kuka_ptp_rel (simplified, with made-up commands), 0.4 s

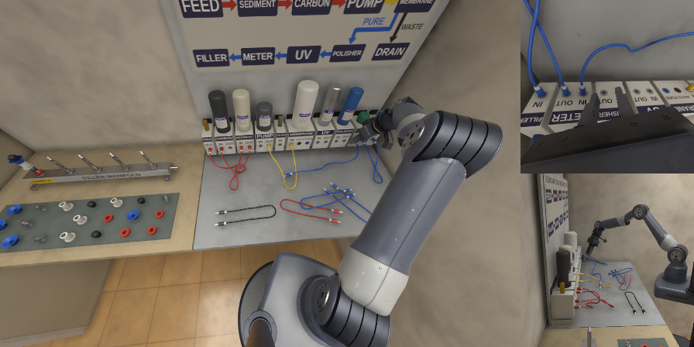R joints 5 52 54 23 61 -63, 702 16 137, 27 32 -91, -75 66 0, 31. Torso joints 503. Base. Head 23 54. Camera 9 182 678, 54 23 -81, 39 -92 0

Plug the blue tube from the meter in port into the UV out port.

PTP_REL {A1 -6.01, A2 -5.32, A3 9.23, A4 2.00, A5 5.74, A6 -23.61}
